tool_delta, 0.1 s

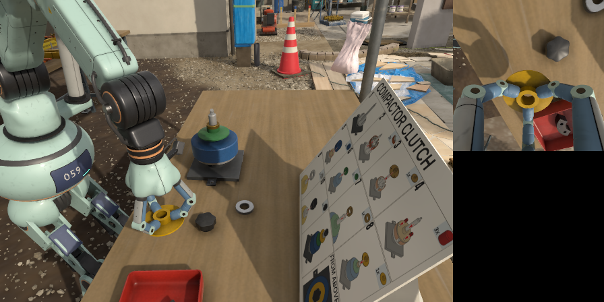R -150 417 432, 1 100 0, 59 -1 -81, 28, tips 0 -23 132, 18 11 131, -19 10 132. Base. Camera 480, -3 52 85, 100 6 0

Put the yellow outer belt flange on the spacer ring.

R504497448500500492485t500506497i491495495m508495495
